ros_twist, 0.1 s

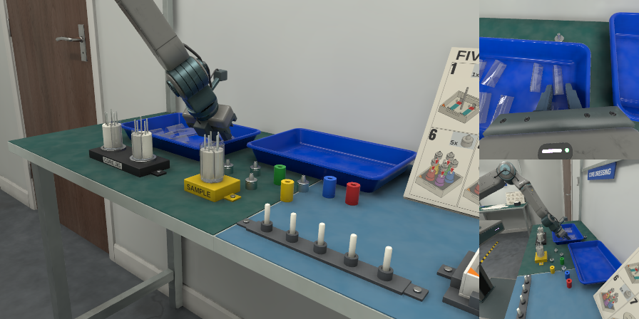R 728 163 23, 57 30 -76, 46 -89 -1, 26. Base. Camera 210 -678 304, 53 79 -31, 83 -55 2

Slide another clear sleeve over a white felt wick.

twist: {linear: {x: -0.001, y: 0.001, z: -0.015}, angular: {x: 0.00, y: 0.00, z: 0.00}}
gripper: {position: 0.026}
cmd_vel: {linear: {x: 0.000, y: 0.000}, angular: {z: 0.00}}
